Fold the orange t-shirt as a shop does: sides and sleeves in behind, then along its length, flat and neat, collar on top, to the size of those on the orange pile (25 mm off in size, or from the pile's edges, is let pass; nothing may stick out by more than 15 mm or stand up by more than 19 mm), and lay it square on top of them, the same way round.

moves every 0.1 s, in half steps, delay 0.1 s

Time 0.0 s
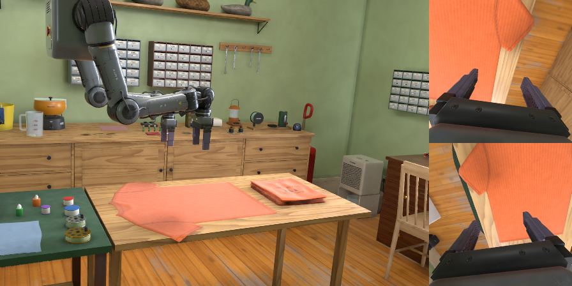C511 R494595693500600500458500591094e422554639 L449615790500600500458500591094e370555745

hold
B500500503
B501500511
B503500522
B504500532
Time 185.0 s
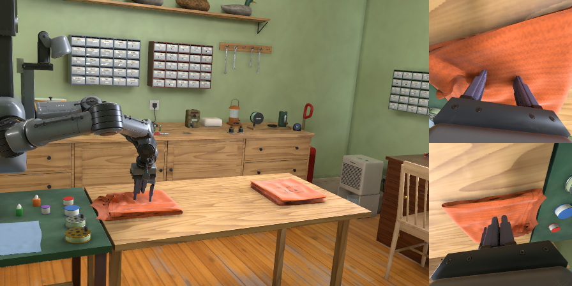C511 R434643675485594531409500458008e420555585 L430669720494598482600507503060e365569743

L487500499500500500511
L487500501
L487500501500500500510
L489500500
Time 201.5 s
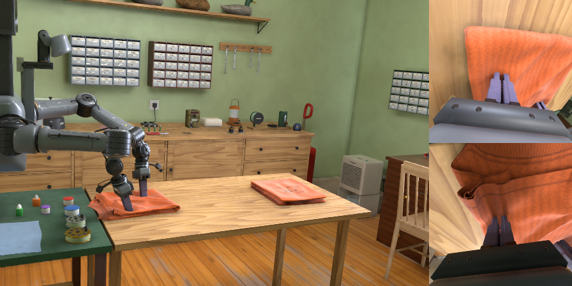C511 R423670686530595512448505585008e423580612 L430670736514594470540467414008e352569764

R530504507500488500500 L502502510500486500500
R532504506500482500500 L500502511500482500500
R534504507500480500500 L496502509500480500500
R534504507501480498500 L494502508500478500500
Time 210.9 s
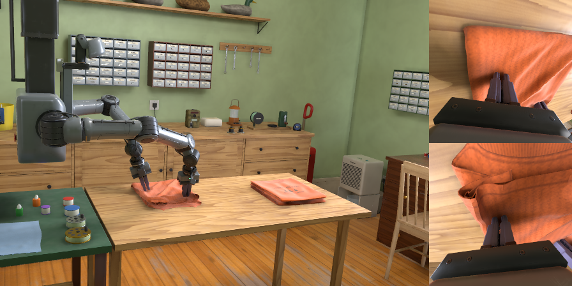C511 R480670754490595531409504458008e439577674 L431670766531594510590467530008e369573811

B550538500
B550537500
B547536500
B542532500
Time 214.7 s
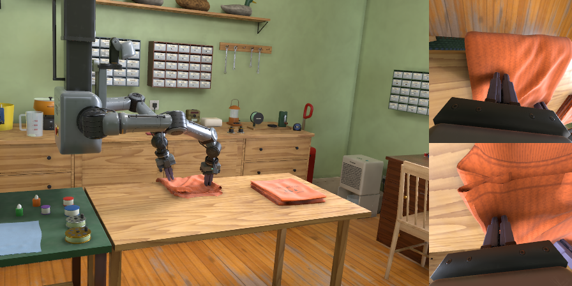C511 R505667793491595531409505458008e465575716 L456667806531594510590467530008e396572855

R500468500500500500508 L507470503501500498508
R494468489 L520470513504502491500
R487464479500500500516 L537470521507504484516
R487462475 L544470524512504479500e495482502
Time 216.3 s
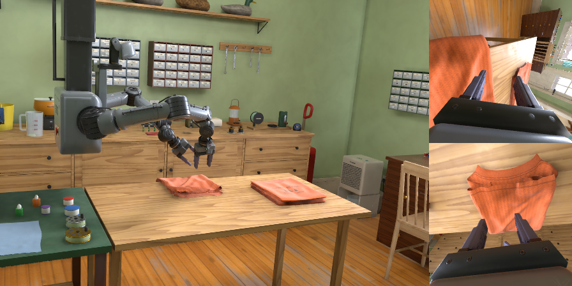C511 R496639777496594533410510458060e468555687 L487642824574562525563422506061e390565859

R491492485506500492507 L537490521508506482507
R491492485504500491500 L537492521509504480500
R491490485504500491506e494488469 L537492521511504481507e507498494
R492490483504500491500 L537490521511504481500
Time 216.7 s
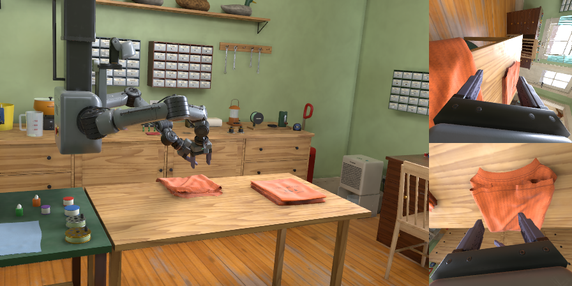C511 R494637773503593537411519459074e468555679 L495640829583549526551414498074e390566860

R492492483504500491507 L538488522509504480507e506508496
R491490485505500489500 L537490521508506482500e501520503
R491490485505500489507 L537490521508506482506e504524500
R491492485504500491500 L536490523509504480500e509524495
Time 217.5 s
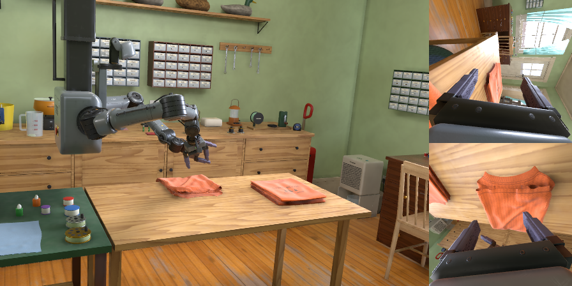C511 R491633767516589543415534461094e465553666 L511636837594522526527405484094e393572858

hold
hold
hold
R499502497
L500502500
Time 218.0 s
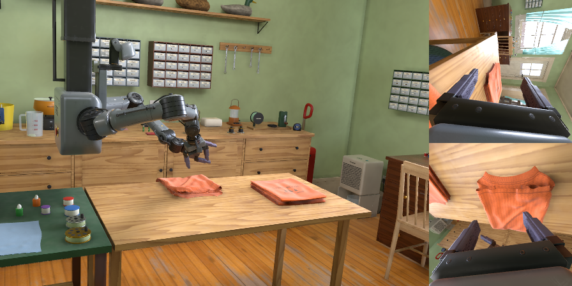C511 R491632767516589543415534461094e465553667 L511636837594522526527405484094e393573858

hold
hold
hold
B499501499
B497506496
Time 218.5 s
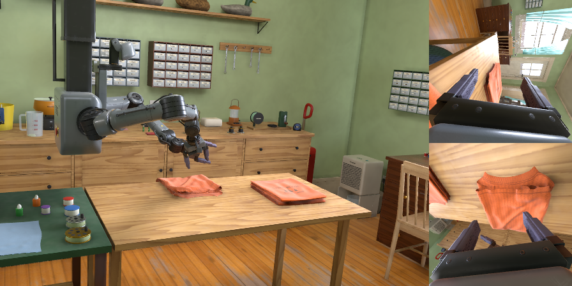C511 R491633767516589543415534461094e465553666 L511636837594522526527405484094e393573858

L498500499 B494514491
B491522485
B488528480
B486534476
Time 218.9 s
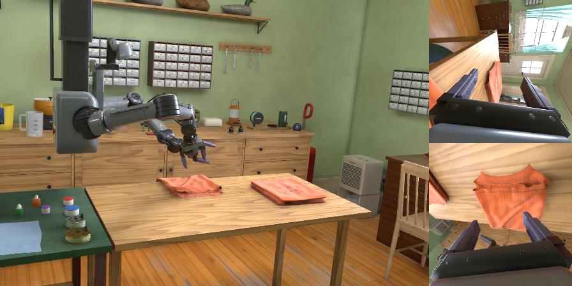C511 R486633767517589542413534464094e459553667 L508636837595522522526405483094e392573861

B483541472
B481547468
B480551465
B478555462
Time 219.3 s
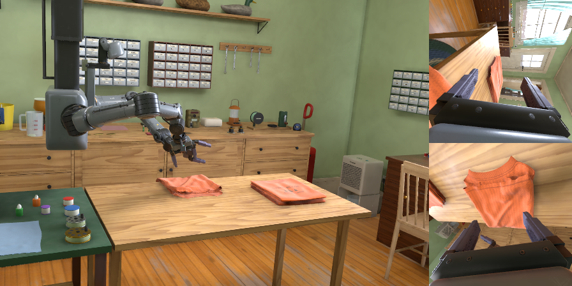C511 R473633769521589540410534472094e439553672 L502636836597522514525405481094e388573870

B477558460
B476561458
B475563457
B475565456
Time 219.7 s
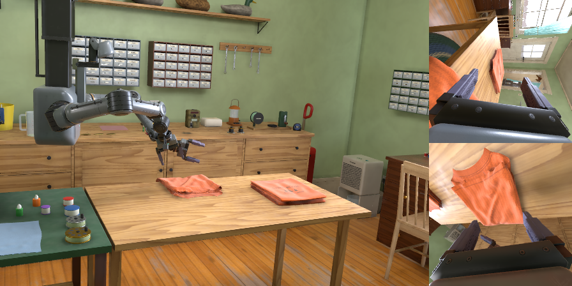C511 R457633773526589537407534483094e411553681 L494636837598522501522405478094e385573885

B475565455
B475564456
B475563457
B476561458
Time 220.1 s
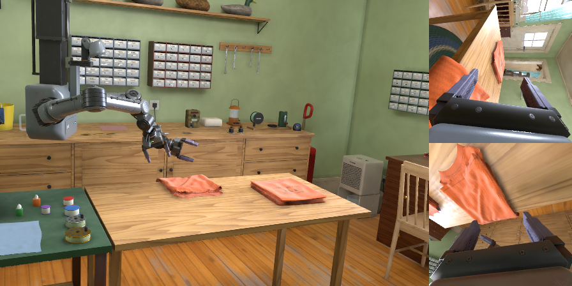C511 R439633781531589533406534496094e381553696 L485636839597522488519405475094e384573901

B477557460
B479553463
B481549467
B482544470
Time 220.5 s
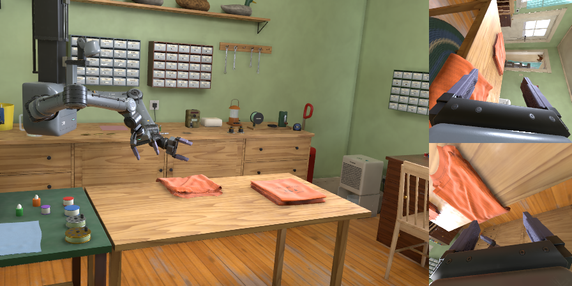C511 R425633789534589530406534507094e356553712 L477636841595522476516405473094e385573915

B484538474
B487532478
B490525482
B492518487
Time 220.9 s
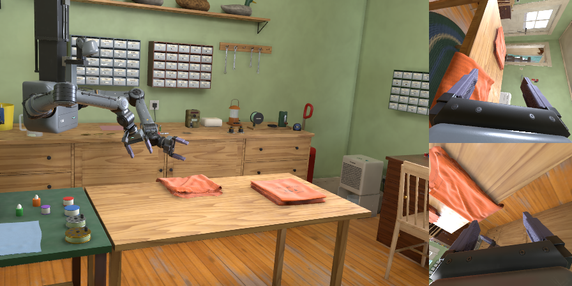C511 R417633796537589527407534515094e341553725 L472636843592522469513405472094e386573925

B495511492
B498505497
hold
hold
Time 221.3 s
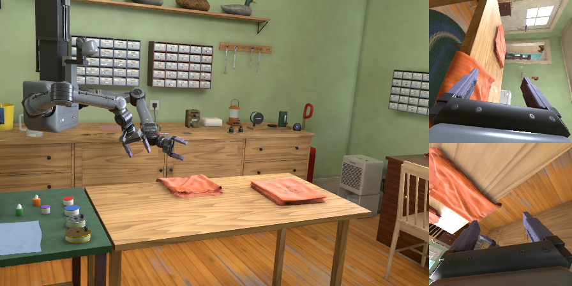C511 R415633797537589526407534517094e336553729 L471636844592522467513405472094e387573928

hold
hold
R501500508499502496500 L498504502
R505498513497502493500 L500506502498500498500e501512506
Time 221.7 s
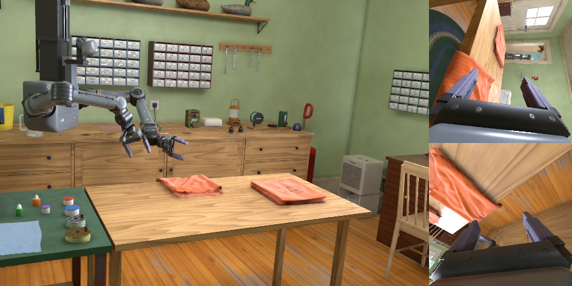C511 R415633797538589526408534517094e336553729 L471636844592522467513405472094e387573928

R505498515496502491500 L500510502e499522506
R505500517496502489500 L499510504e500520510
R507500517496504489500 L499512504498500500500e500520510
R508498519495504487500 L499510504496500499500e499518506
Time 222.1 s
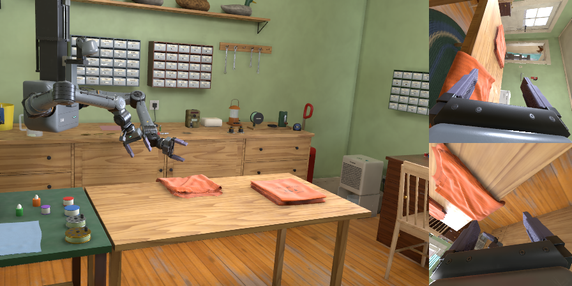C511 R416632801545587522411542517094e338552731 L471638844592521467512405473094e387576930

R508500521495502487500 L501512504e501520504
R508500523495504487500 L499512504498500498500e501520504
R508502523495504485500 L499514504498500498500e501524504
R509502525495504485500 L499514504498500498500e499522504
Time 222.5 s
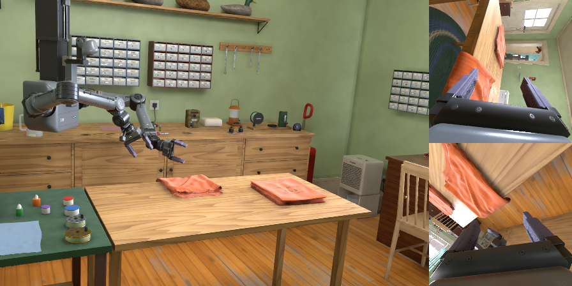C511 R418632806554582518416551518094e341552734 L471641845592520467511404475094e386581931

R508502523495504485500 L499514504496500499500e500522502
R509502525495504483500 L499514504496500499500e497522505
R509504525495504483500 L499514504495500497500e496524503
R509506527493504483500 L499516504e498524500
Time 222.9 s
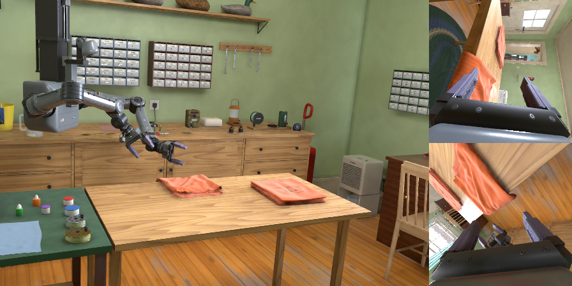C511 R420633811565575513424562518094e345552739 L471644846592518466510403478094e386586932

R509508527492506481500 L498518502498500498500e496524501
R511512526494506481500 L501516504496500499500e496524501
R511514524494504481500 L499518504496500499500e496526501
R508516523492504481500 L499516504495500497500e494524501
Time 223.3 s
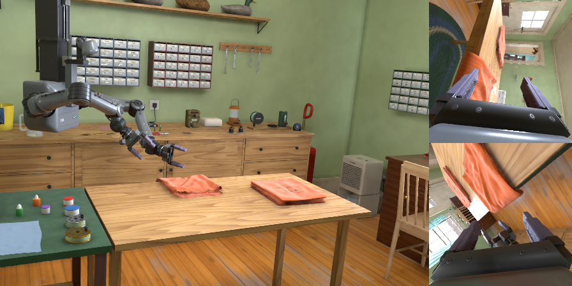C511 R422635817575566507434573518094e351553746 L471648847593515466509402481094e385591932

R508518523492506481500 L499518504e494526501
R510520522492506481500 L500518502498500498500e494526499
R510524522494506481500 L500518502496500499500
R508524521494506479500 L498518502495500497500
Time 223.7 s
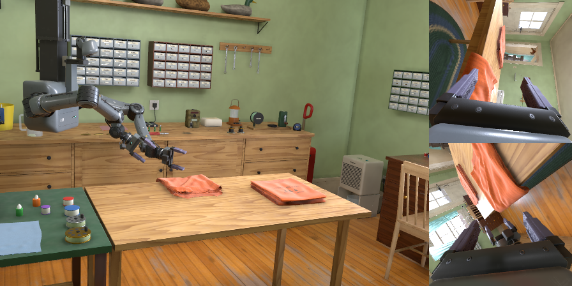C511 R424639822584554500446583516094e357557757 L471652848593513465508402483094e384597932

R508524519492504479500 L498520502495500497500
R507526517492504481500 L500520502496500499500
R509528515492506481500 L500518500496500499500
R509528515494506481500 L500518500496500499500
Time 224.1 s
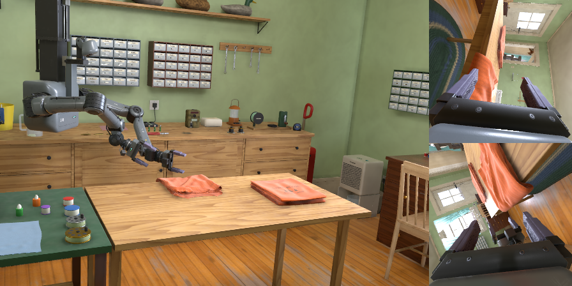C511 R426645826591541494460591513094e363566767 L471656848593511465506401486094e383601930

R507528513494506481500 L500518500496500499500
R506530509492506479500 L500518500498500498500
R505530507492504481500 L500518500498500498500
R505528505494504481500 L500516500496500499500
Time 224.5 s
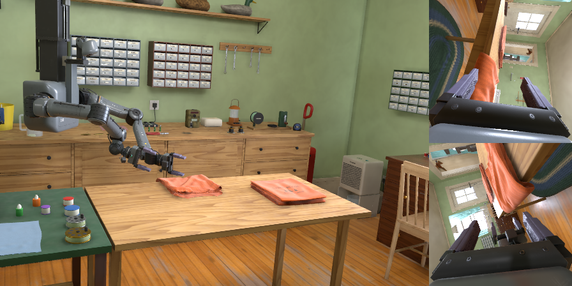C511 R428652829596526489475596509094e365580775 L470660848593509465505401489094e382605928

R505528503494504481500 L500516500496500499500e493526495
R503528504493504483500 L502518500498500498500e491530496
R504528501493504483500 L500516500498500498500
R504526501495504483500 L500514498495500497500
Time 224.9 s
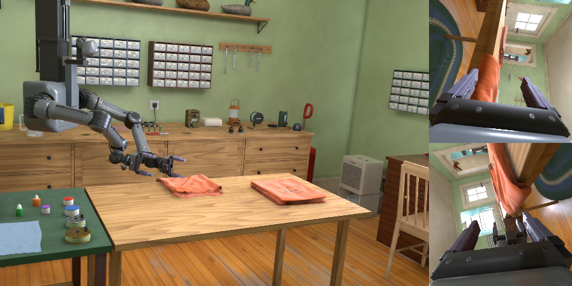C511 R429658830598512485489599505094e365591781 L471664848593507464504400491094e381610927

R504526501495504487500 L502516498
R504526499496504491500 L502516500498500498500
R504524499499502494500 L500512500496500499500
R504524497 L500514498
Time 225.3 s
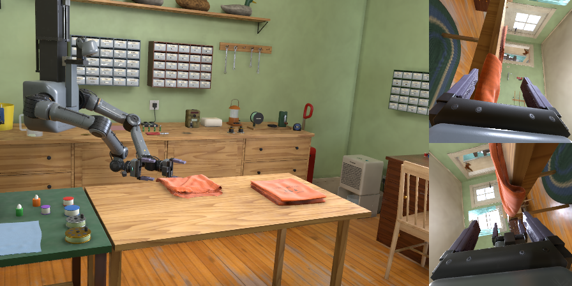C511 R430663830598502481499600502094e364598788 L471667848593504464502400494094e380613924

R502522498 L502512498498500498500
R504520497 L502512500498500498500
R504520499 L500512500498500498500
R502518500e497508519 L500510500
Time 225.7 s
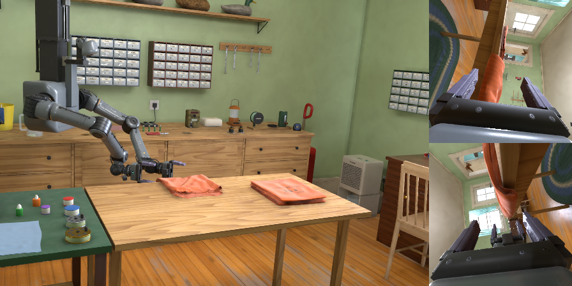C511 R431668829598501482499600502094e364600791 L471670848593503464501400496094e379617922

R502516498 L500510500498500500500
R502514498 L500508500
R502510500
hold
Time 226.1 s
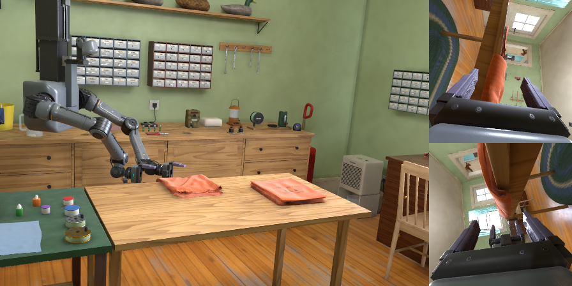C511 R431672829598501482499600502094e363601795 L471672847593502464501400498094e378619920

R500500500 L502500500
hold
hold
hold
hold
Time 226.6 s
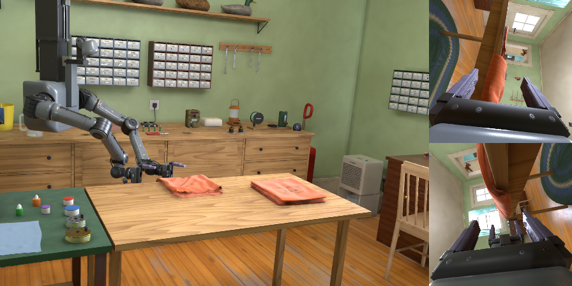C511 R431672829598501482499600502094e363602795 L471672847593502464501400498094e378619920

R502498500
hold
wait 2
R503500495 L505500495
R509500492 L508500490498500498500
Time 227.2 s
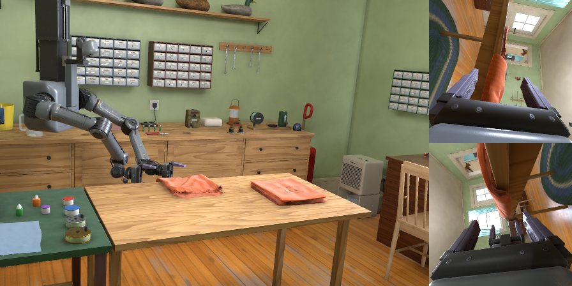C511 R431672829598501482499600502094e363601795 L471672847593502464501400497094e378619920

R514500487 L512500486
R514500485 L512500486
R515500485 L513500485
R517500485 L515500483
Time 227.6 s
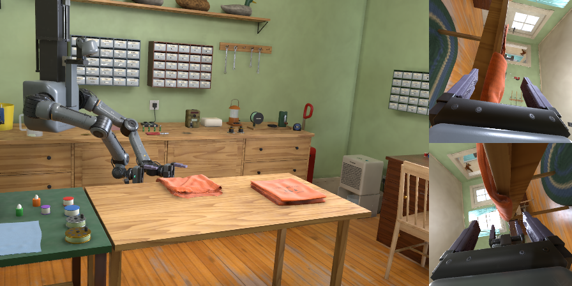C511 R434672826598501482499600502094e363600795 L474672844593501464500400498094e377620916

R517500485 L515500481
R517500483 L515500481
R517500483498500500500 L515500483
R517500483 L515500483
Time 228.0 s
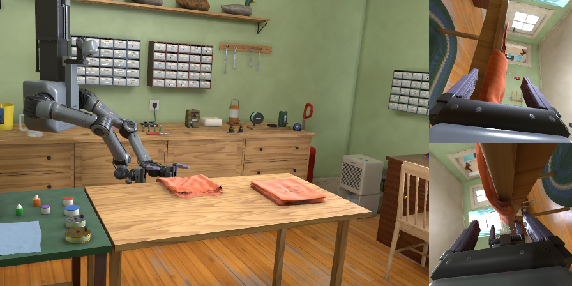C511 R438672822598501482499600502094e364597796 L478672840593501464500400498094e377621911

R515500485 L515500483
R516502487e504492489 L513500483
R514502487e504492477 L510500486
R510500488e503492473 L508500488
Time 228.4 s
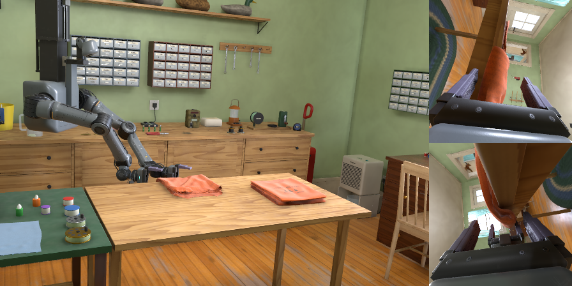C511 R442672819598501481499600502094e364596796 L481672837593501464500400499094e376623905

R505498495e503494481 L505500495
hold
hold
hold
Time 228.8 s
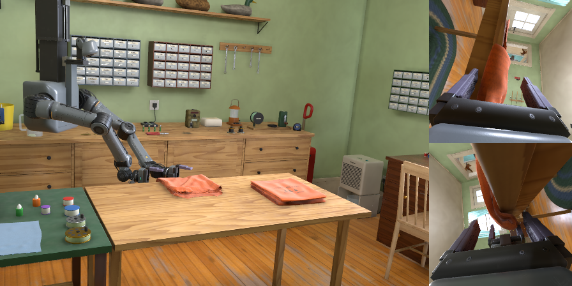C511 R443672818598501481499600501094e365595792 L481672836593501464501400499094e375623903

R500500498500500500494 L502498498500498500495
R500498498502500500486 L500496498500498500487
R500494500 L500494500
R499492504500500500478 L501492504500500500481
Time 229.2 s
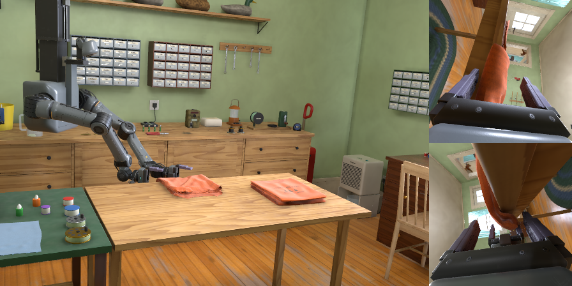C511 R443671818598501482499600502094e365595791 L481671835594501465501400498084e376623903

R499492504 L499492504
R497492505500500500488 L497492505500500500492
R497492507 L497490507
R497490507500500500492 L498490509500500500492
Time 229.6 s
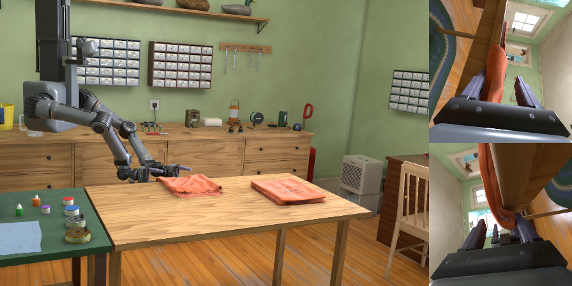C511 R442670819598501482499600502064e365593791 L481669836594501465501400498064e377622906

R497490507 L498492509
R497492507500500500494 L497494507500500500494
R499494504 L496494503
R500494502 L498492500e507488505
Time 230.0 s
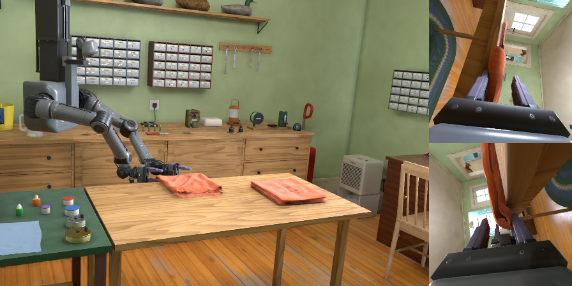C511 R442668820598501482499600502050e365593790 L480668838594501465501400498051e378620909

R502494498 L502492500
R503494495 L503494495
R502496491 L504496491
R502498489 L504498489
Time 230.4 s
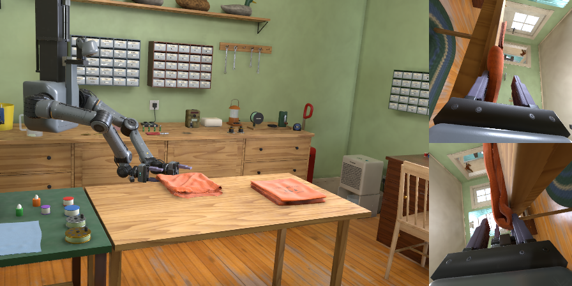C511 R442666820598501482499600502050e365592790 L481666837594501465501400498051e379618910

R504498491 L504498489
R505498493 L504498491
R503498495 L503500495
R502500498
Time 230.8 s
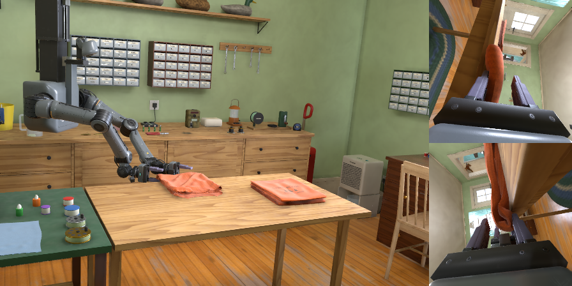C511 R443666818598501482499600502050e366590789 L482666835594501465501400498051e379618907

hold
L500500500
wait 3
R498502502500500500496 L498502502500502500496
R499504504498500500488 L497504505500502500488
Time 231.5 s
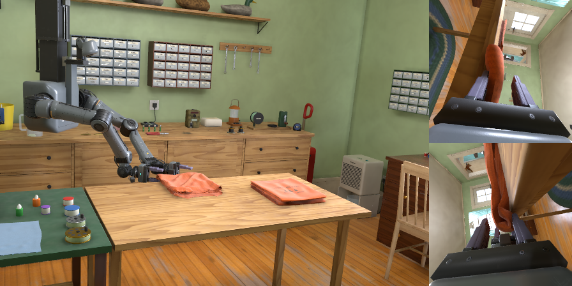C511 R443666818598501482499600502050e366590789 L482666835594501465501400498051e378619907

R497506505 L497508507
R497508505500500500480 L497510507500500500485
R499508504 L497508505
R499508504500500500492 L499508504500500500490
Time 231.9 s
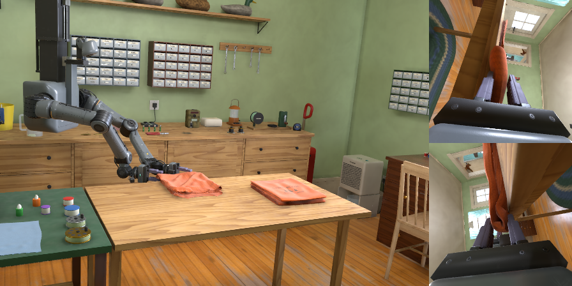C511 R442667819598501482499600502030e365592790 L481667837593501464501400498030e378619908

R498510502 L500508502502500500492
R500510500500500500491 L500508500500500500493
R500508498 L500508500
R500508500500500500493 L500510500500500500490
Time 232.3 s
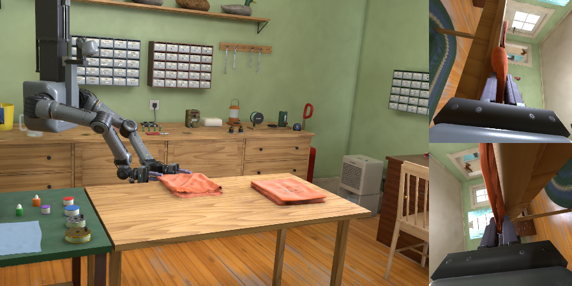C511 R442669819598501482499600502014e365593791 L481669837593501464501400498020e377620907

R500508500 L500508500
R500506500 L500508500
R500504500
hold
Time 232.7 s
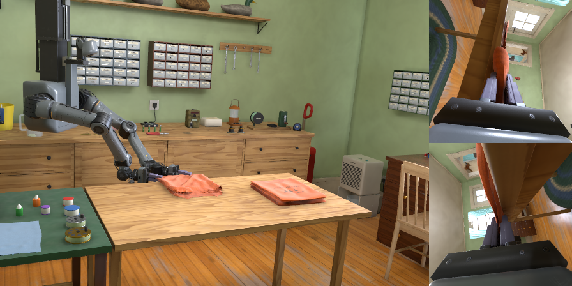C511 R442671819598501482499600502009e365594791 L481671837593501464501400498020e377622906

L500498500500500500492
R500500500500500500495 L500498500500500500494
L500500500500500500494
R500500500 L500500500500500500495
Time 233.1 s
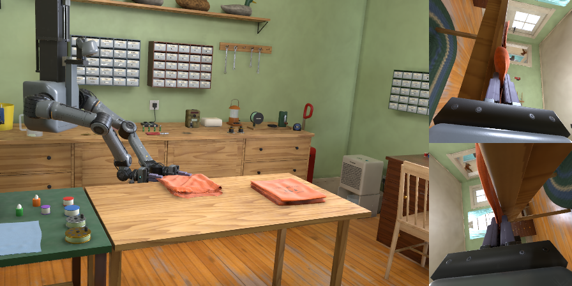C511 R442671819598501482499600502009e365595791 L481671837593501464501400498011e376622906

L500500498500500500495
L500500500
hold
hold
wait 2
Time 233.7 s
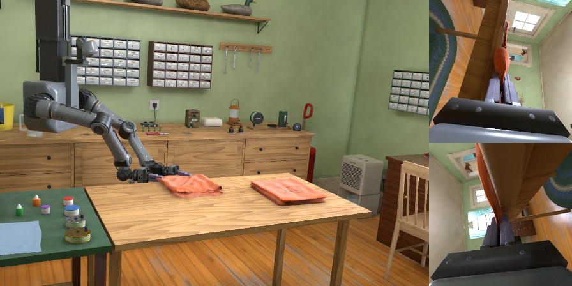C511 R442671819598501482499600502009e365595791 L481671837593501464501400498010e376622906

hold
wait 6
R500490500506500501500 L500490500505500503500
R500480500513500504500 L500480500511500506500
R502474502515500505500 L502474502513500506500
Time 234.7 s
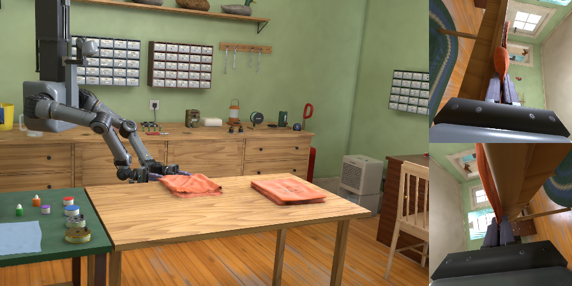C511 R442670819598503482498600505008e365594791 L480670837593504464502400496010e377621907

R502472500516500507500 L502474500513500506500
R498472500518500509500 L500472500516500507500
R498470500518500509500 L500468500518500509500e518450531
R500464500520500508500 L500464500518502509500e518448529
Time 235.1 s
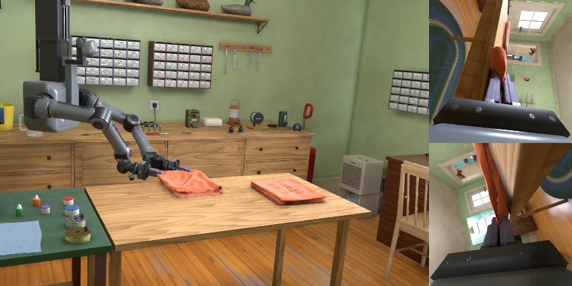C511 R442664819598511482492598518008e366587785 L481664837593513465507402484010e381612914

R502462502522500510500 L500464502518500509500e515452526
R500462502522500510500 L500462502520500508500
R498460500522500510500 L500460500522500510500
R500460500524500510500e493462465 L500458502522500510500
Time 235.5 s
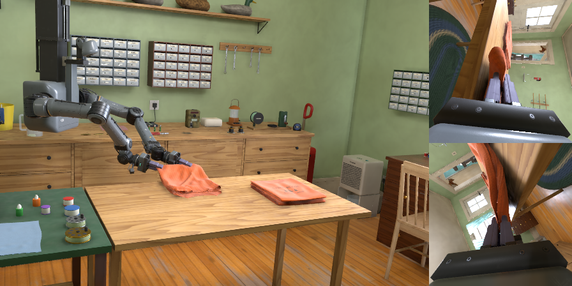C511 R442655820597521485485593533008e365579776 L481655838592523468514406470010e385602920

R500458502527500511500 L500458502522500510500
R501456504527500511500 L501456504523500512500
R500454502527500513500 L500454502523500512500
R500454502527498513500 L500454502525500512500
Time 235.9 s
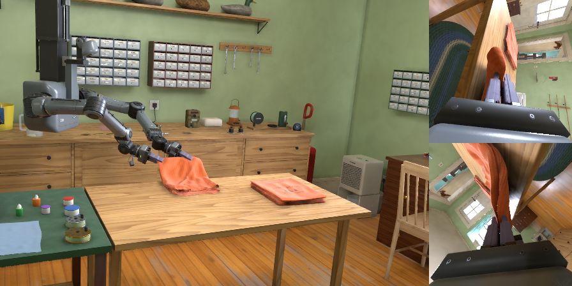C511 R442646820594532490477583551008e363571767 L480646838589536473521413455010e386593924

R501454504527498511500e482474459 L501456504525500512500
R501454506527500511500e481480463 L503454504525500512500
R501452506527500513500e483486463 L503454506525500512500
R501452506525500512500e484486468 L501452506522498510500
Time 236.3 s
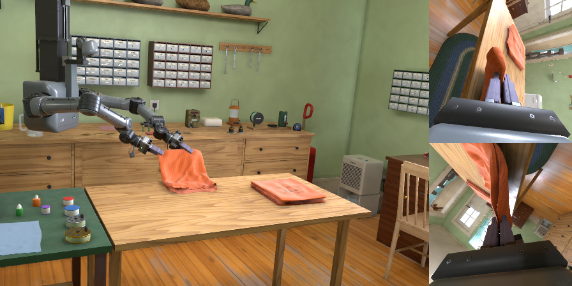C511 R442636821591542498470568566008e359567757 L481635839586548480527425440010e388586922

R503454506522500510500e485486474 L501454508518498509500
R503456507520500508500e488488480 L502456510518500509500
R502456510518500509500e489488484 L503454507518500509500
R504456509518500509500e490484488 L503454507516500507500
